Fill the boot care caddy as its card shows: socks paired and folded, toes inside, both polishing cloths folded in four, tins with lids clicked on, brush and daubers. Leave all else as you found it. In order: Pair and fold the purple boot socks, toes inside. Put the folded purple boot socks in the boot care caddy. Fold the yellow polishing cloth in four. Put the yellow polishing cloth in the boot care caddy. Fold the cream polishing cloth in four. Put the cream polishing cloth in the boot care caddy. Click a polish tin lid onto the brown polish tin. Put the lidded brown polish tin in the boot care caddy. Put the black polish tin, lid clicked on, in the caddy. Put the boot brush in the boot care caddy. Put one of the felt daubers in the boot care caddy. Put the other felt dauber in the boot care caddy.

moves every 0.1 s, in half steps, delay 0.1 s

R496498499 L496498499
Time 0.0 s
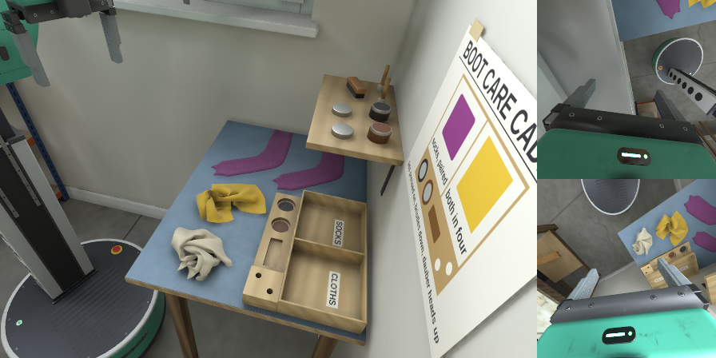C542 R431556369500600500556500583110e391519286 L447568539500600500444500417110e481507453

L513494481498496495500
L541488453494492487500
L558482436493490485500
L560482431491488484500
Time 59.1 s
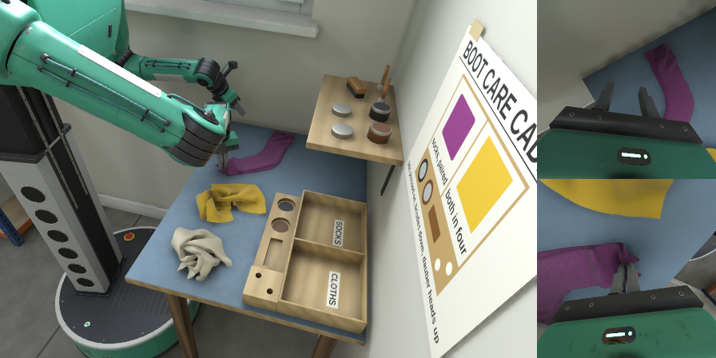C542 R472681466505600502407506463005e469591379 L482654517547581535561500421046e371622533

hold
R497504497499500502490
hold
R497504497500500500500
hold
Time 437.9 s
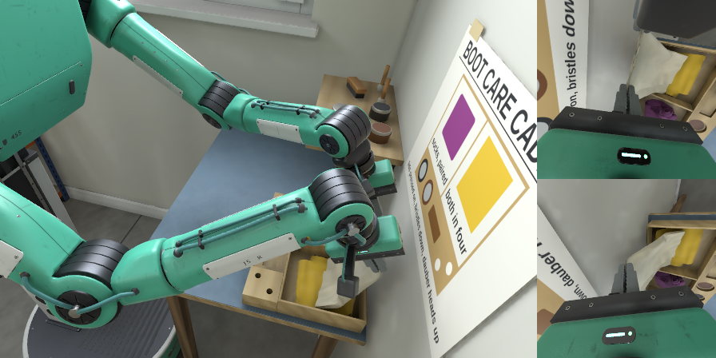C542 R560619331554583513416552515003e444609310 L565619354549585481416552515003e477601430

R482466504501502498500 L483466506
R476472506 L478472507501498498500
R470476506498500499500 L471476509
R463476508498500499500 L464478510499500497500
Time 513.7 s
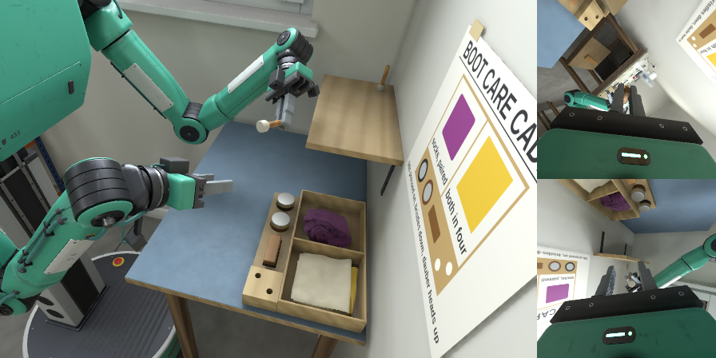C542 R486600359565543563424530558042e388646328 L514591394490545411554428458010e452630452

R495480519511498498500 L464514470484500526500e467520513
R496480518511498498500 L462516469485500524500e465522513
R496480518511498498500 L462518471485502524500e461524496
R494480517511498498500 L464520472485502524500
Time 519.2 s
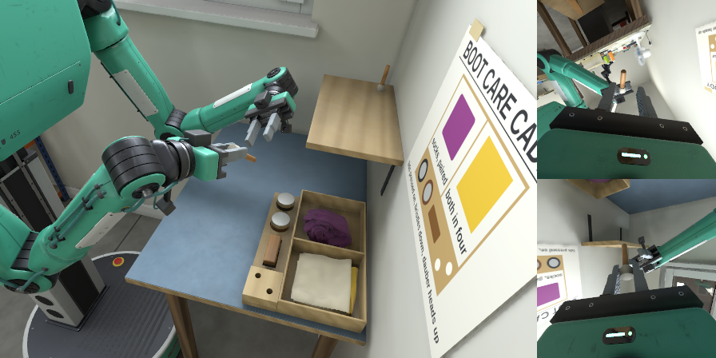C542 R493593376565530570424518562023e393645338 L501598390476514404579445472038e436639456

R513534481493514519500 L531472531516500474500
R511532481492514516500 L530474528514500473500
R512532479492514516500 L531474526514498473500
R513532477494514517500 L532478529516498474500e541464545
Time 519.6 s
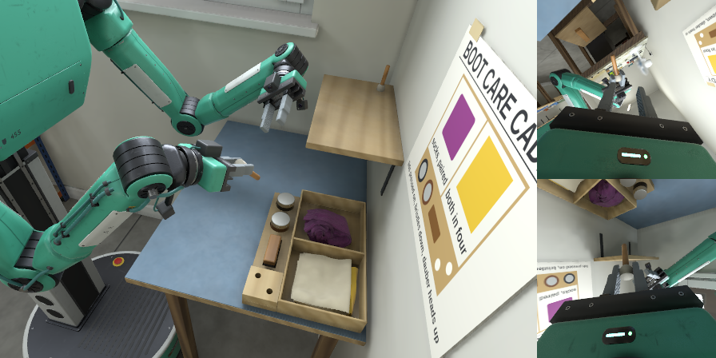C542 R497602372567544561429511570023e394644338 L509592397482531407566433465038e446633466

R512534479493514519500 L531482531516498474500e537458561
R514534480491514518500 L533486532515498476500e531462550
R515534478492514516500 L533488532515498476500
R514534475494514517500 L533492532518496475500
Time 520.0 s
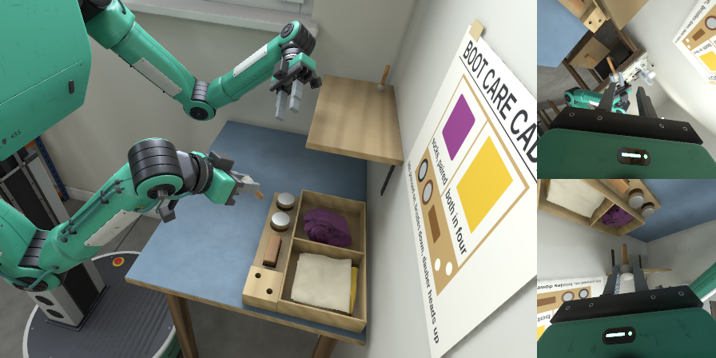C542 R501609368566556551436506576023e396644338 L517589404491545411553427457038e454624477

R512534474494514517500 L533492532518496475500
R512532474492514516500e515494506 L533492532518496475500
R514534475491514518500 L535494532517496477500
R514534475491514518500 L535494532517496477500
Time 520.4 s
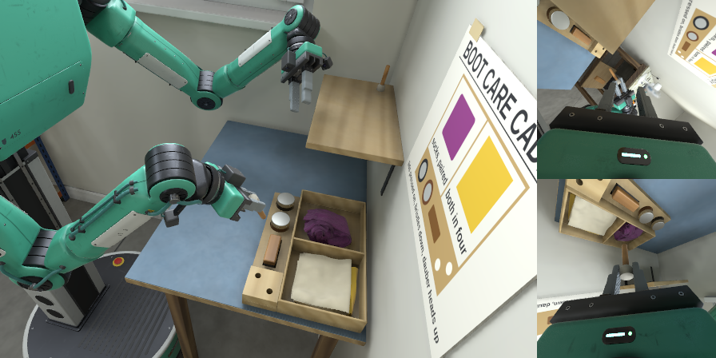C542 R504617363562567541444503583023e399643339 L525588412503557418540424448038e458618483

R513534471494514517500 L535494532518496475500
R514534467494514517500 L534492534518496475500
R518532464492514516500 L534492534518496475500
R518532464492514516500 L534494534517496477500
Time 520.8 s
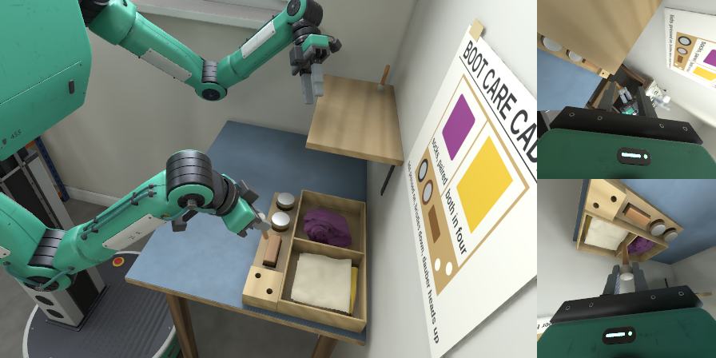C542 R508626356556577530453500588023e403642338 L534587420517566427527425439038e461613488

R516534463494514517500 L534494534517496477500
R515536465494514517500 L534494534516496474500
R512536468492514516500 L534494536516494474500
R509538471492514516500 L534494536518494475500
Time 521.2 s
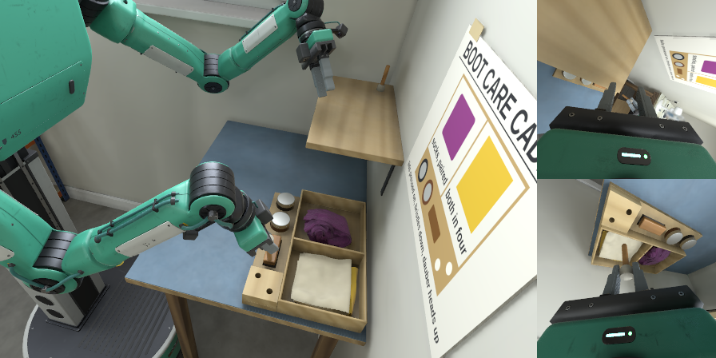C542 R513634349548585520462499593023e408640336 L542586428532570436515430430038e461609494

R506540479494512515500 L535494537518496475500
R504542484496508511500 L536494535517496477500
R502546490496504505500 L535494537517496477500
R500550494 L534496534517496477500
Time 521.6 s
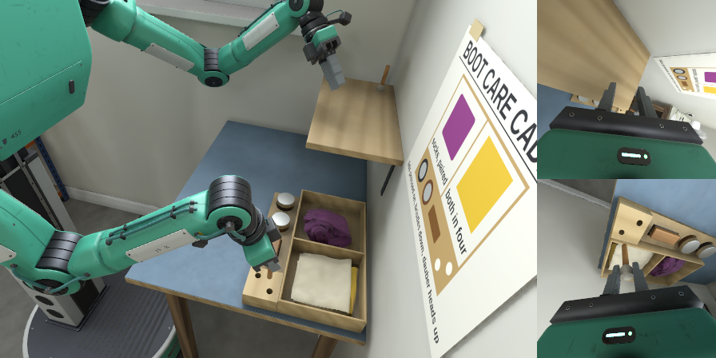C542 R515643345541590513470500595023e410639335 L551586436547571447506438422038e461606498

R500540496 L526496527514496480500
R499526497 L516496519509498486500
R496514499 L505496508505498493500
hold
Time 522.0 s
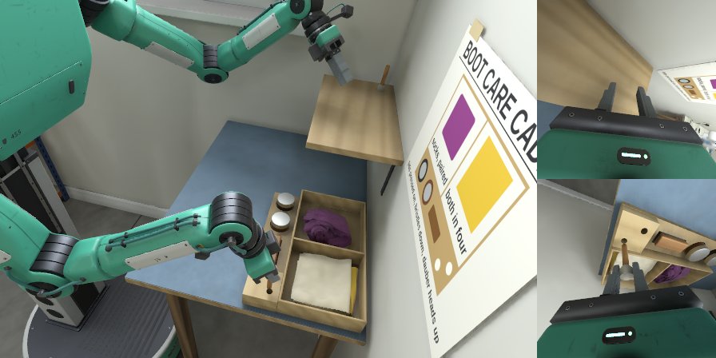C542 R515651344541591512470501595023e407640334 L556585442556569454500445417038e460604501

hold
hold
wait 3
R499496497
hold
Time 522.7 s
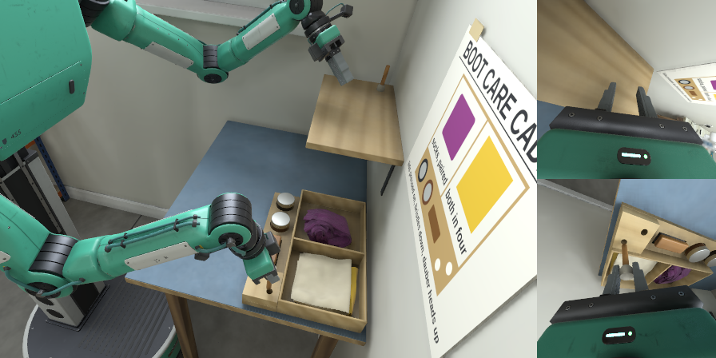C542 R515652344541590512470501595023e406640334 L556585442557569455500445416038e460604501

hold
hold
R498500499499500502500
R502504501499500504500
R504506501500500506500 L498498499
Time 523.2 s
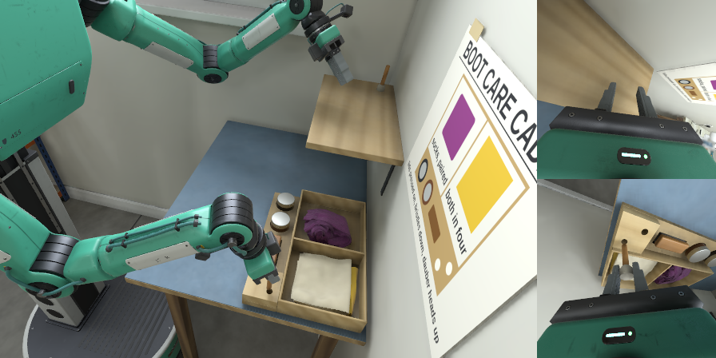C542 R515652344540591512470501595023e407640334 L556585442557569455500445416038e460604501

R500508500
R498508499
R496508499
R496508499
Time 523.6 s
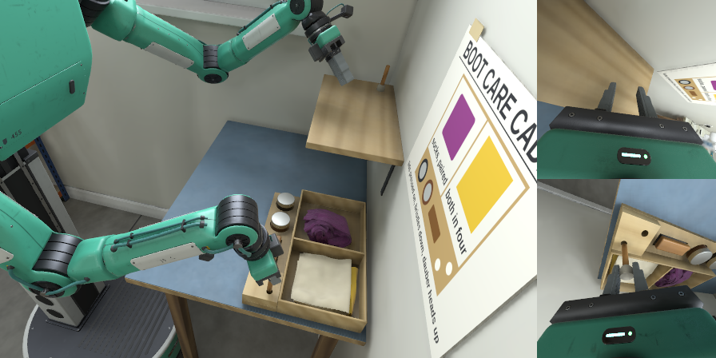C542 R516654345537592512470500595023e408639334 L557585442557569455500445416038e460604501

R498510499
R498510499
R498510499
R496510499
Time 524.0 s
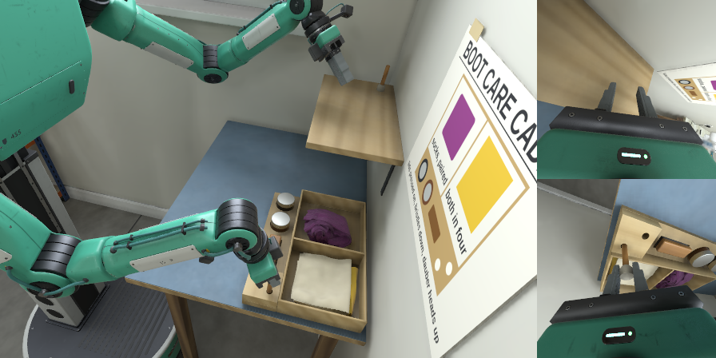C542 R516657345538592512470500595023e408640334 L556585442557569455500445416038e460604501

R496510499
R496510499e499500508
R496508499
R498508499
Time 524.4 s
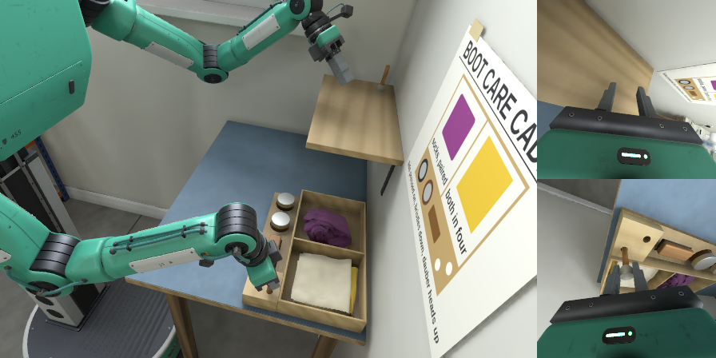C542 R516659345538592512470500595023e406640334 L556585442557569455500445416038e460604501

R499510497
R497510497500500500500
R496510499
R498508499
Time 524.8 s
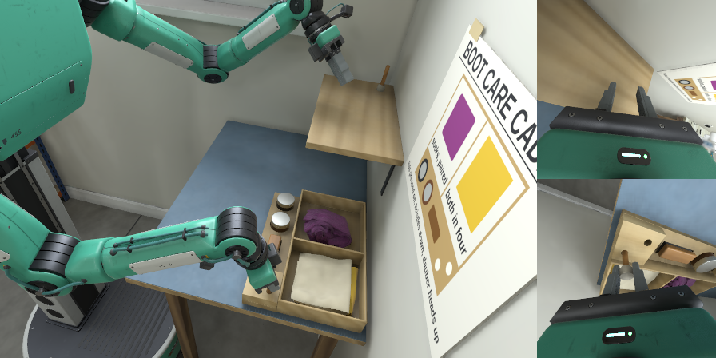C542 R516662344538592512470500595023e406641335 L556585442557569455500445416038e460604501

R498498499
hold
hold
hold
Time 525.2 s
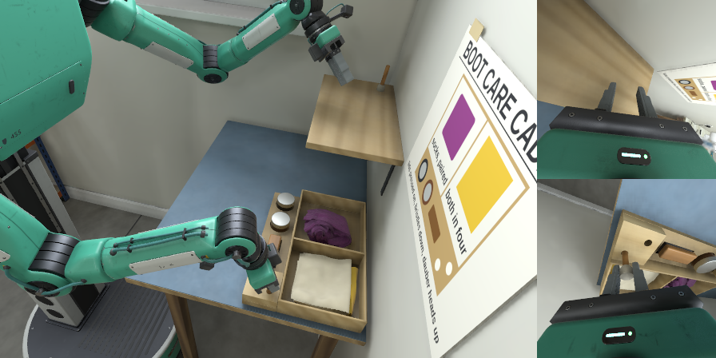C542 R516662345538592512470500595023e406641335 L557585442557569455500445416038e460604501

hold
hold
R498498499500500500518
hold
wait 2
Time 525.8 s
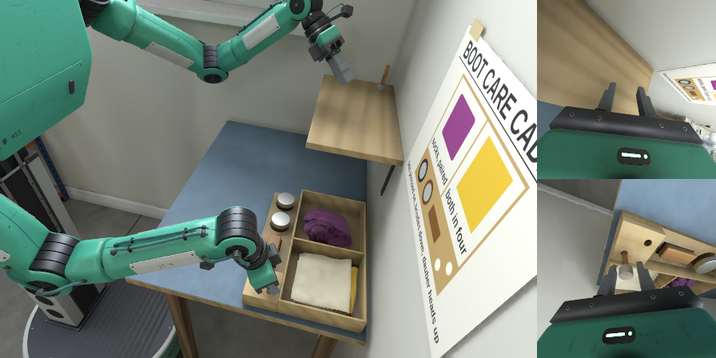C542 R516662345538592512470500595037e406641335 L556585442557569455500445416038e460604501

hold
R496496499
R496492499500500500504
R494478498
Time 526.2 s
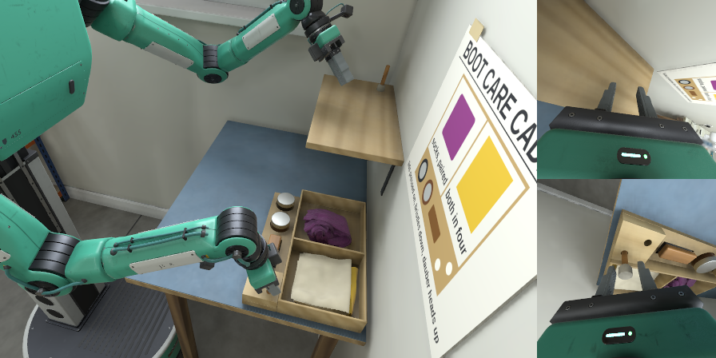C542 R516662345538592512470500595041e406641335 L556585442557569455500445416038e460604501

R493464495
R493470495
R496486499
R498496499
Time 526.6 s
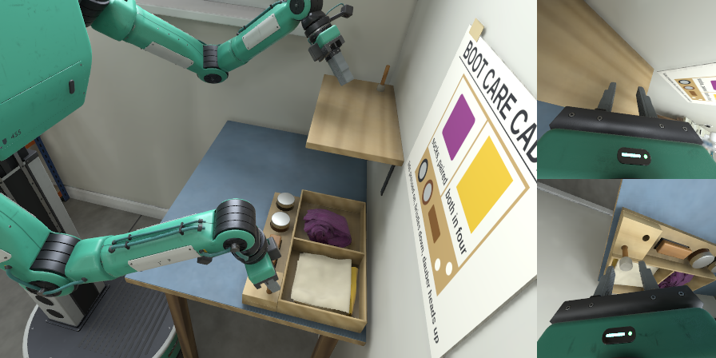C542 R515656344538592512470500595045e407640334 L556585442557569455500445416038e460604501

hold
hold
hold
Le504506489
Le507524464
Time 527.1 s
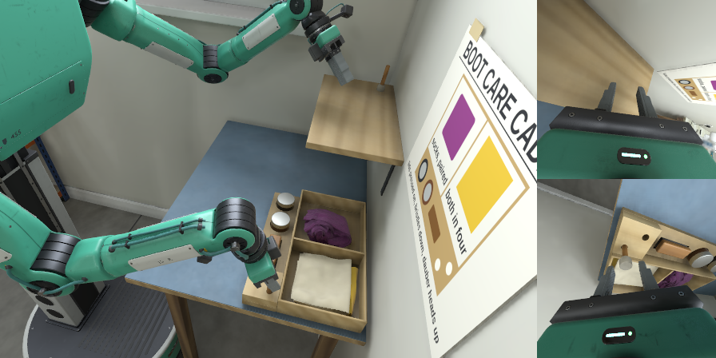C542 R515656344537592512470500595045e407640334 L556585442557569455500445416038e460604501

L497498497e509536441
Le511536431
Le511532430
Le509528429
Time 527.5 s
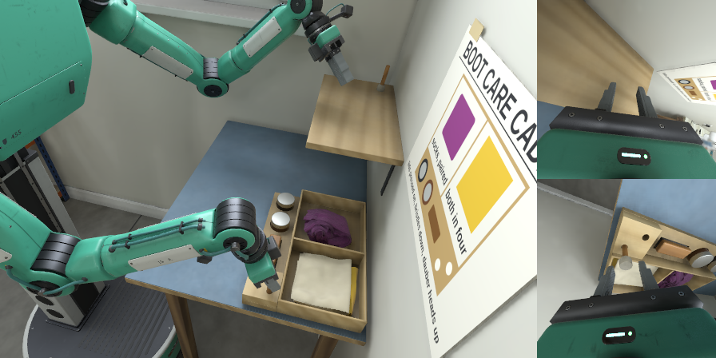C542 R515656344537592512470500595045e407640334 L556585442557568455500445416038e461611491

L497498497e511522431
Le508512456
hold
hold
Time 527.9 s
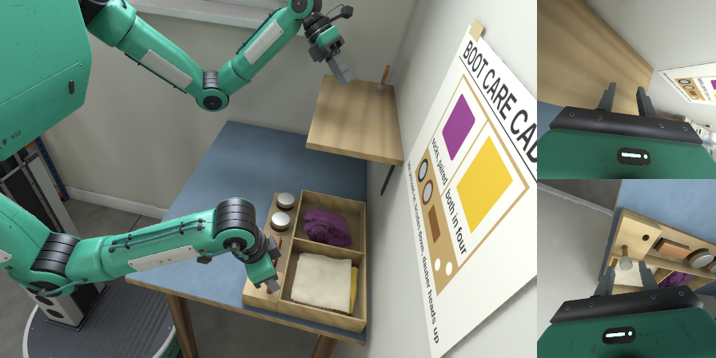C542 R515656344537592512470500595045e407640334 L556585442557568455500445416038e463616478

hold
R493482502502496494504 L504498508505500498500
R487466506504492489500 L513498518508498496500
R483452511507490486500 L518498526510496495500
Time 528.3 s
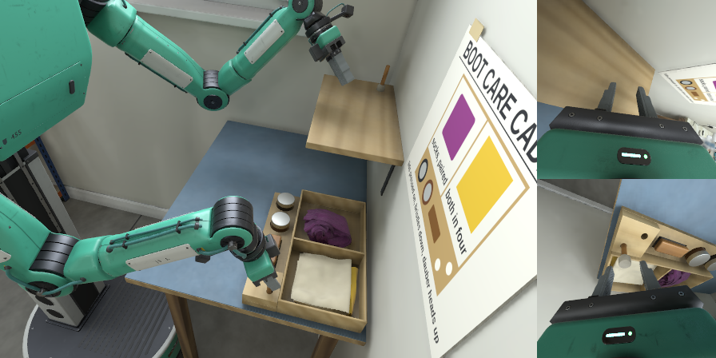C542 R514653345540591513468500595049e406640334 L558586443558569457500447415038e463616479

R480444514508488484500 L521498529514496492500
R477442515508486484500 L525500531514496492500
R477440515509486482500 L526500533514494492500
R477440515508486479500 L526500533514494490500
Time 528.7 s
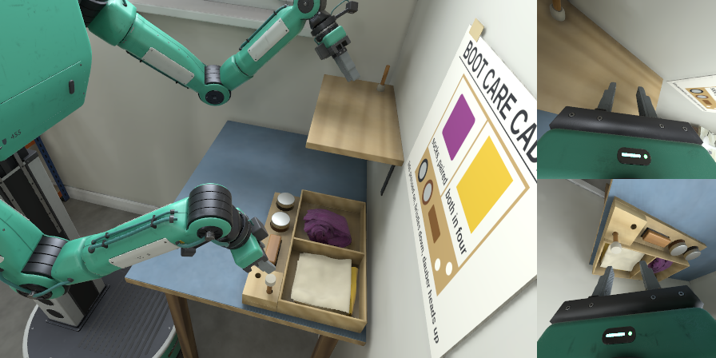C542 R511643348548585521460500592049e402642334 L562586449562570464500454411038e464613482

R477442515508484479500 L524500532514496490500
R477440517510484480500 L524498532514496492500
R475440516510484480500e488504504 L525498531514494492500
R475442516510484480500 L525498531514494492500
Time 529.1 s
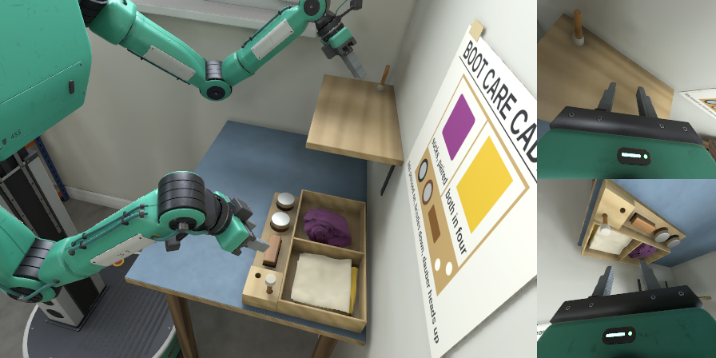C542 R505628352558574534449501586049e398644333 L570586458568569475501465406038e464611486

R474442518510484480500 L524498532514496492500
R474442518510484480500 L524498532515496493500
R474444518510484480500 L524498532515496493500
R474444518510484480500 L524498532514494492500
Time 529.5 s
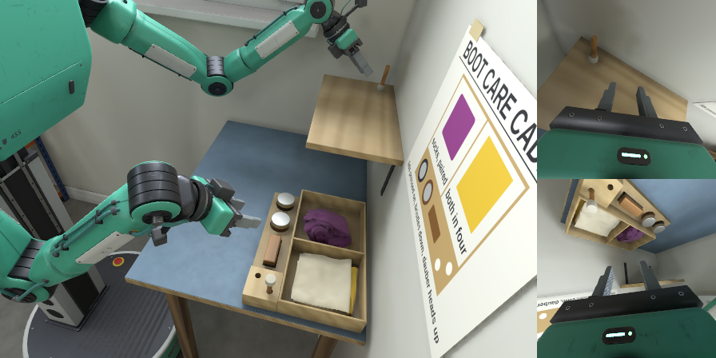C542 R500617356563563544440504580049e395645333 L575587464572568484503474403038e465608488

R471444519510486478500e490502505 L524498532514494492500
R471446519510486478500e491502507 L525496531514496490500
R473448522510484480500e494500504 L524496532514496490500
R474448524508484479500e496500505 L522498532514496492500
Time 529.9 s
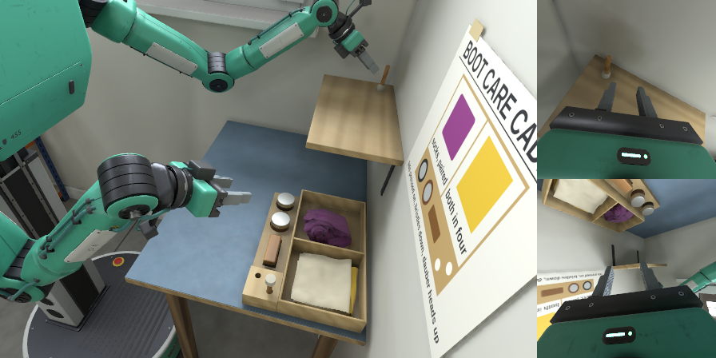C542 R494605360566550556432509573049e392645333 L581587472576564494505485401038e466606491

R473448526508484479500e496500505 L524498532514494492500
R471450527510484480500e495502507 L524498532514494492500
R471452527510484480500e495502507 L523496530514496492500
R477462521508486484500 L517496523511498493500
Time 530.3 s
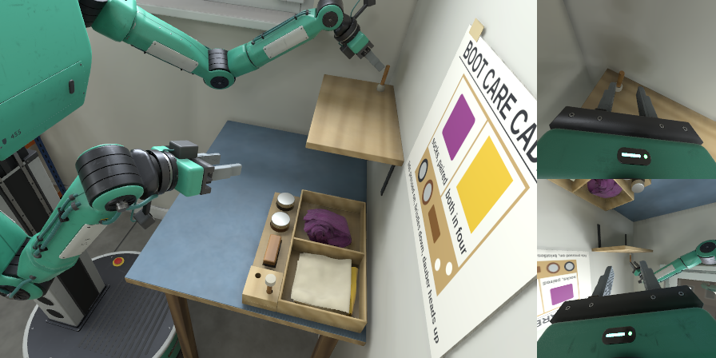C542 R487593367565534568425516564049e391645335 L588587481580560504508496400038e466604492

R484474513506492489500 L510496514508498496500
R491486507502496494500 L504498508505498498500
hold
hold
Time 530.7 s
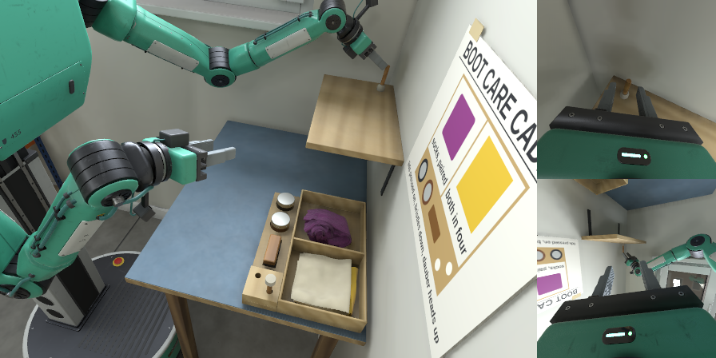C542 R485588370563527572423520560049e390646335 L591587484582557508510501400038e467603493

R497500497
L499496497500500500497
L503500497
L508506496500500500497
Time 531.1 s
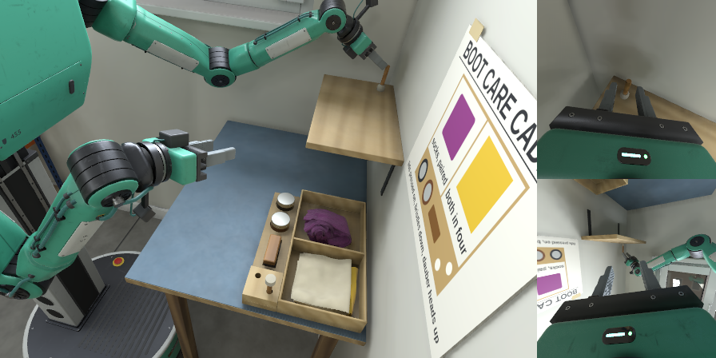C542 R485588370563527572423520560049e390646335 L591587484582557508510501400035e467603493

L513510499
L518512498500500500496
L520512497
L518512498
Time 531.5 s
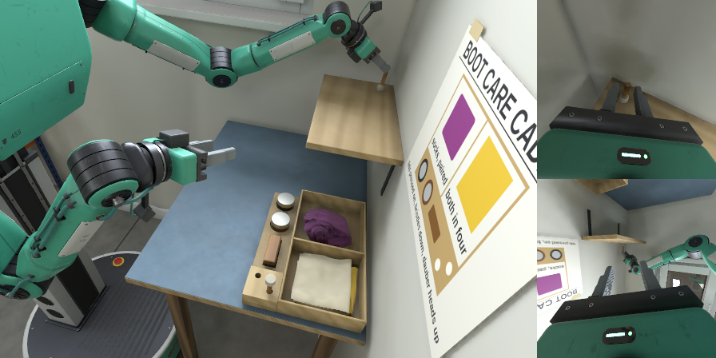C542 R485588370563527572423520560049e390646335 L595590484581557508510501400028e468602491

L513510499
L509506499
hold
L498496499501500498497
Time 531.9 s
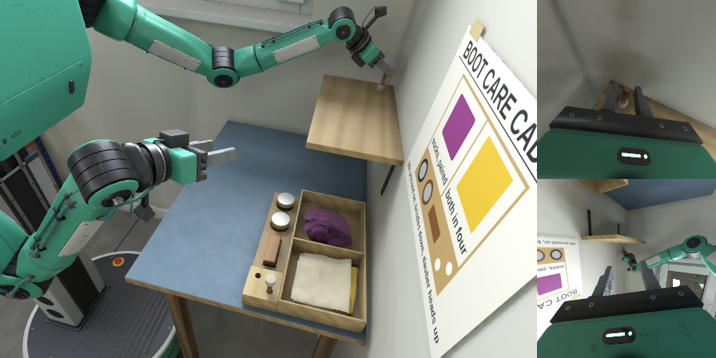C542 R485588370563527572423520560049e390646335 L598593484581558508510501400028e470601489

hold
hold
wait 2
L497498497500500500475
hold
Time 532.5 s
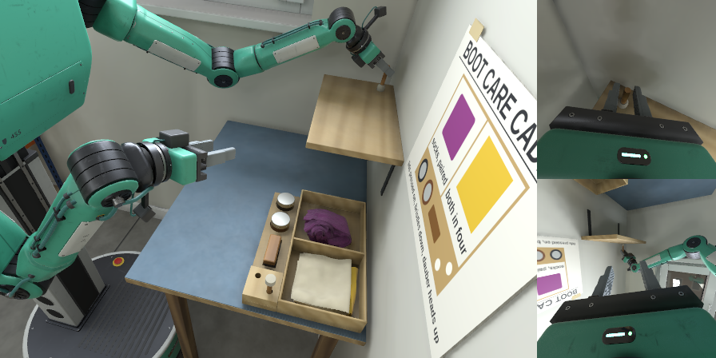C542 R485588370563527572423520560049e390646335 L599593484582557508510501400025e470601489

hold
hold
L496496499
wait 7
L488476498
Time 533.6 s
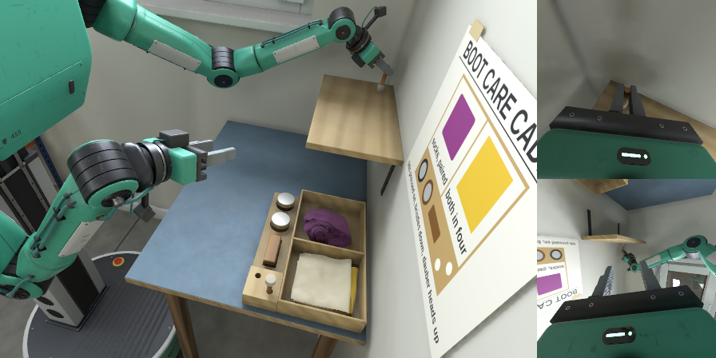C542 R485588370563527572423520560049e390646335 L598593484582557508510501400010e470601489

L479460494497500501500
L466466483490502505500
L458482469481506510500
L452490457478508513500
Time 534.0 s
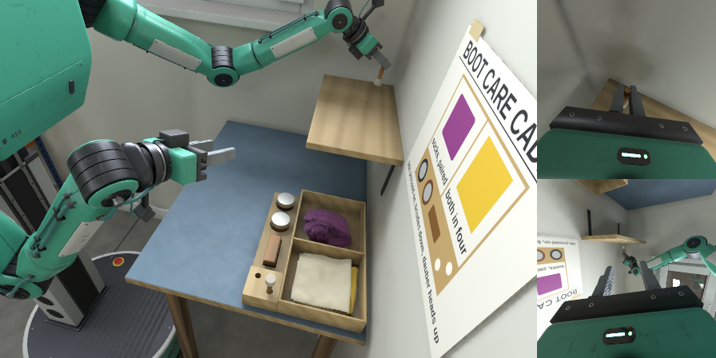C542 R485588370563527572423520560049e390646335 L593587481580559504508496400010e469601490

L449494447478508513500
L445496437476508512500
L442494427476508512500
L440494420476508512500
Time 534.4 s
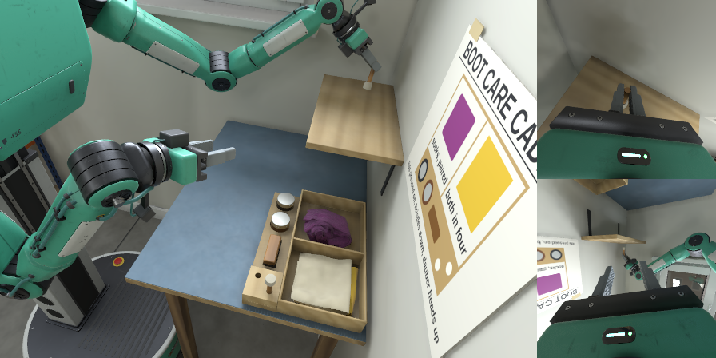C542 R485588370563527572423520560049e390646335 L582586469574566488504479402010e468604489

L441496418475508514500
L441496418475508514500
L441496418476508512500
L440498420476510512500
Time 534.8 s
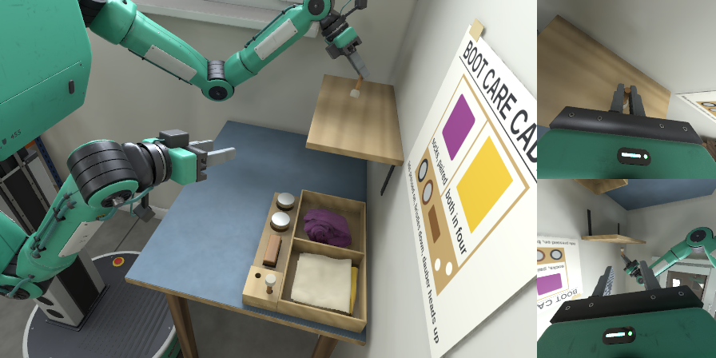C542 R485588370563527572423520560049e390646335 L569585452567569472501461408010e466609483

L442498425475510514500
L446498433477508515500
L450498441479506518500
L450498445480506520500
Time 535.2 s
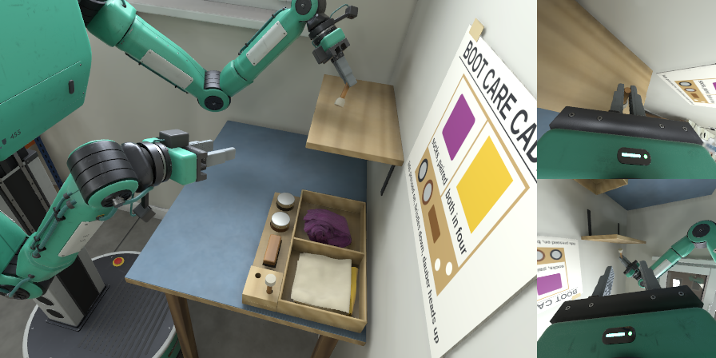C542 R485588370563527572423520560049e390646335 L558585437557569456501446416010e465615476

L451500448483504523500
L452502450484504526500e502500488
L454500453482504525500e501494513
L454500457482504525500e499496519
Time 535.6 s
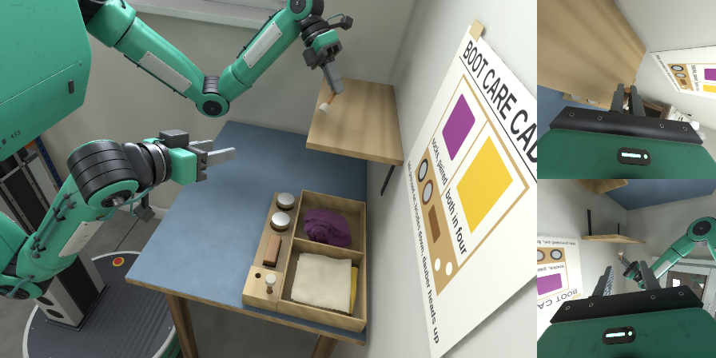C542 R485588369563527572423520560049e390646335 L548586426543572445509436424010e465616470

L454502457482506525500e497500514
L454504457482506525500e497502509
L456504458482504525500e495504509
L458502459482504525500e492504510
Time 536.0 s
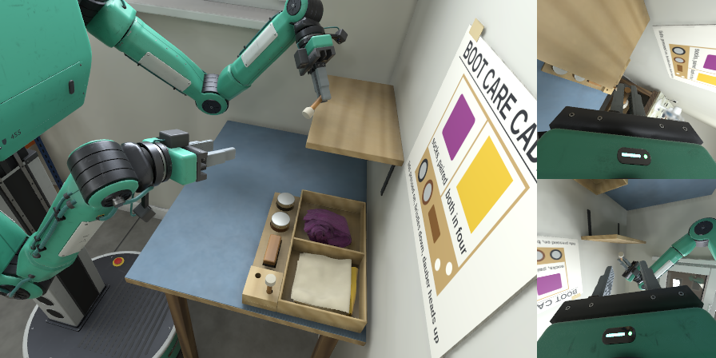C542 R485588370563527572423520560049e391646335 L538587417527570434520429433010e464616474

L458502459483504523500e492504510
L457504461483504523500e489506511
L456504462482504525500e489506513
L456504462482506525500e488508508
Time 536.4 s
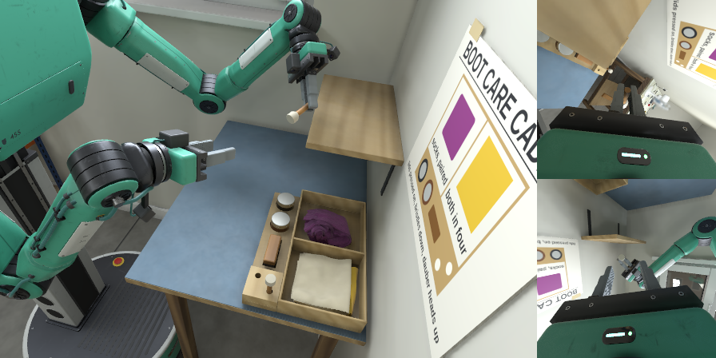C542 R485588370563527572423520560049e391646335 L529588408512564424532425442010e462618476

L459504461482504525500e486516493
L459504461482504525500
L457504461483504523500
L458506463483504523500
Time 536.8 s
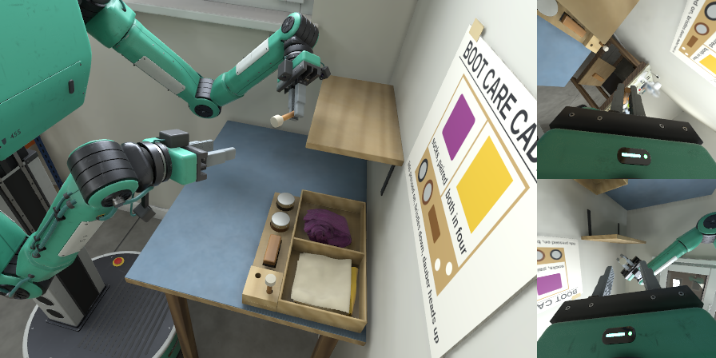C542 R485588370563527572423520560049e390646335 L520590400498554416545425451010e458621475

L458508463482502525500
L459510466484502526500
L459512466484502526500
L461514466484502526500
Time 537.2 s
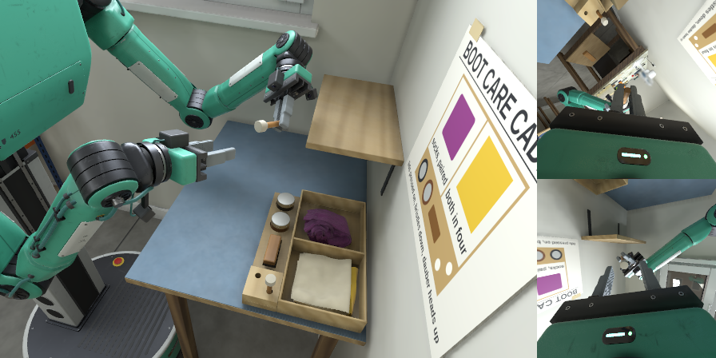C542 R485588370563527572423520560049e390646335 L513592393488543410557429459010e453627469

L461516466484502526500
L461518468484500526500
L462520469485500524500
L462522469485502524500
